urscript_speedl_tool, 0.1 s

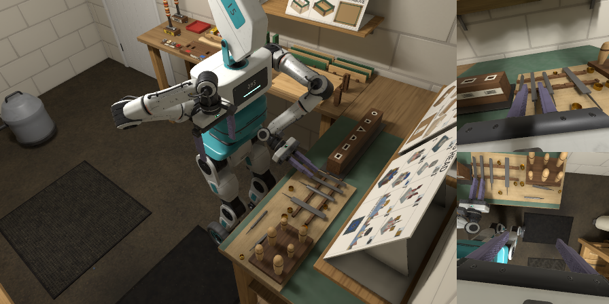R -122 837 864, 0 100 0, -71 0 -71, 128. L 238 1123 965, 71 34 -62, -66 0 -75, 28. Base. Camera 1182, -7 71 70, 99 10 0

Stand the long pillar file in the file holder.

speedl(in_tool([0.000, 0.000, 0.000, 0.00, 0.00, 0.00]), a=5) # right
rq_move(0) # right
speedl(in_tool([-0.082, -0.006, 0.025, 0.00, 0.00, 0.00]), a=5) # left
rq_move(200) # left
set_base([0.000, 0.000, 0.00])
